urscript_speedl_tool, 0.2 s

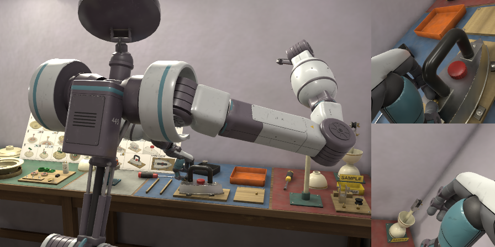R 561 193 1660, 28 93 25, 68 -37 64, 46, tips 22 25 153, 34 91 155, 9 91 154. L -6 615 1730, 0 100 0, -69 0 -72, 0, tips 24 -44 134, 27 -69 136, 9 -55 80. Base. Camera 677, 0 20 98, 100 0 0

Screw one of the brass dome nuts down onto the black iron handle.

speedl(in_tool([0.000, 0.000, 0.000, 0.00, 0.00, 0.00]), a=5) # right
rq_move(156) # right
set_thumb([0.000, 0.000, 0.000]) # right
set_index([0.000, 0.000, 0.000]) # right
set_middle([0.000, 0.000, 0.000]) # right
speedl(in_tool([0.002, 0.011, 0.000, -0.01, 0.00, -1.53]), a=5) # left
rq_move(251) # left
set_thumb([0.000, 0.020, 0.000]) # left
set_index([0.000, -0.018, 0.000]) # left
set_middle([0.000, 0.000, 0.000]) # left
set_base([0.000, 0.000, 0.00])
